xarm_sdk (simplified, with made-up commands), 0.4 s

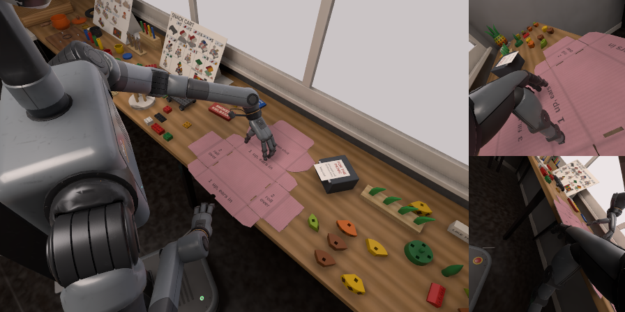R 244 -23 775, 16 5 -99, 36 93 10, 96, tips 17 -37 106, 32 130 106, 6 131 107, -21 131 104. L 568 196 840, -13 -3 -99, -35 94 1, 96, tips 17 13 121, 29 -106 123, 6 -107 124, -18 -107 121. Base. Camera 187 -426 1710, 25 56 -79, 91 -41 0
right.set_servo_cartesian([243.6, -23.3, 774.8, 174.1, 7.4, 157.9])
right.set_gripper_position(850)
right.move_thumb(16.6, -36.7, 106.5)
right.move_index(31.8, 129.7, 106.1)
right.move_middle(5.6, 130.8, 107.3)
right.move_ring(-20.5, 131.0, 103.8)
left.set_servo_cartesian([568.2, 195.8, 839.6, 179.3, -7.7, -159.5])
left.set_gripper_position(850)
left.move_thumb(17.0, 13.2, 121.5)
left.move_index(29.1, -106.3, 123.3)
left.move_middle(5.6, -107.2, 124.3)
left.move_ring(-18.0, -107.0, 120.9)
base.move(0.0, 0.0, 0.0)

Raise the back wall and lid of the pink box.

right.set_servo_cartesian([237.9, -24.8, 755.5, 173.5, 8.0, 157.8])
right.move_thumb(16.7, -36.8, 106.4)
right.move_index(31.6, 130.4, 106.5)
right.move_middle(5.6, 130.7, 106.9)
right.move_ring(-20.6, 131.0, 103.8)
left.set_servo_cartesian([567.8, 197.2, 839.6, 179.3, -7.6, -159.5])
left.move_thumb(17.1, 13.2, 121.5)
left.move_index(29.1, -105.7, 124.2)
left.move_middle(5.6, -107.0, 124.7)
left.move_ring(-18.3, -107.5, 121.2)
